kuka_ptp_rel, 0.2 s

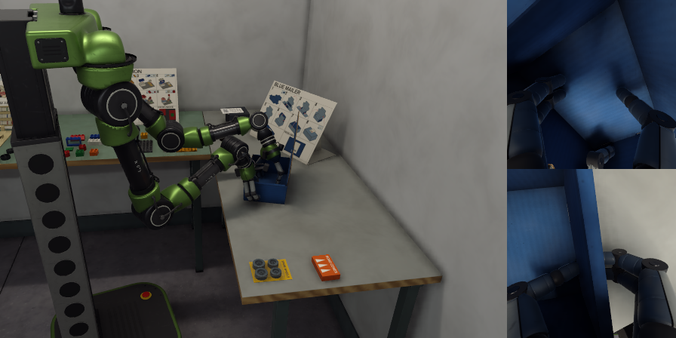R joints -17 7 109 7 -79 135, 558 -110 813, 22 -29 -93, -58 -81 12, 16, tips 0 -22 126, 12 10 128, -12 10 128. L joints -15 34 70 31 -79 128, 670 7 819, 0 1 -100, 37 -93 -1, 71, tips 0 44 145, 12 -44 147, -12 -44 146. Torso joints 540. Base. Camera -27 -1274 1613, 39 80 -46, 91 -42 4

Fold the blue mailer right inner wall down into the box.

R: PTP_REL {A1 -0.05, A2 0.12, A3 0.16, A4 -0.05, A5 -0.28, A6 0.07}
R: GRIP(0.0)
R: SET_thumb({thumb_x 0.0, thumb_y -0.1, thumb_z 1.8})
R: SET_middle({middle_x 0.0, middle_y -2.3, middle_z -0.3})
L: GRIP(72.1)
SET_base({forward -0.1, left -0.1, turn_left -0.04})
